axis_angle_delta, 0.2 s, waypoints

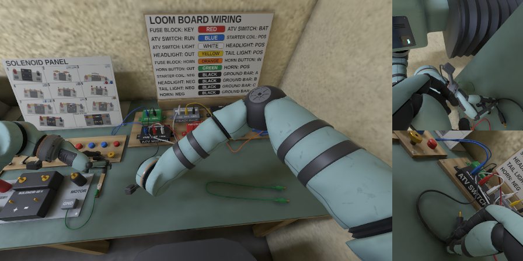R 394 94 15, 0 0 -100, 100 9 0, 0, tips 12 37 105, 18 41 105, 5 38 53. L 382 226 145, 47 -53 -71, 70 71 -7, 13, tips 15 -21 91, 15 -57 91, 5 -37 62. Base. Head -5 43. Camera 120 -5 547, 66 -6 -74, -9 -100 1

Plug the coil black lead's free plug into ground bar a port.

right position: -0.1 0.1 0.1; rotation: 0.60 0.54 0.59 0.6; gripper: 0.3; thumb: 0.1 -1.3 -0.1; index: -0.4 1.2 0.0; middle: 0.0 -0.1 0.6
left position: 0.0 0.0 0.0; rotation: 0.87 -0.35 0.34 0.2; gripper: 1.3; thumb: 0.0 0.0 0.0; index: 0.0 -0.1 -0.1; middle: 0.0 0.0 0.0
base: 0.0 -0.1 0.0
